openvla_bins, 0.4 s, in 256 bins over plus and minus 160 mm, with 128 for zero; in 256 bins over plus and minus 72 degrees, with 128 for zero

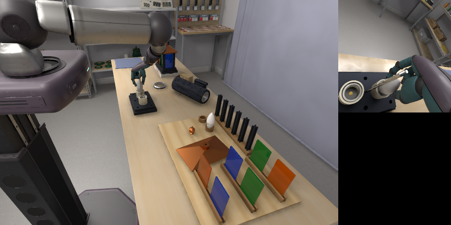R -169 -165 1054, -2 83 56, -97 -15 20, 6, tips 0 33 124, 29 62 125, 7 45 70, -10 42 62, -21 40 56. Base. Camera 578, 1 -83 -56

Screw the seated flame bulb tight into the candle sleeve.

128 128 129 128 128 128 0 134 127 127 123 130 129 128 128 128 128 128 128 128 128 128 128 128 128
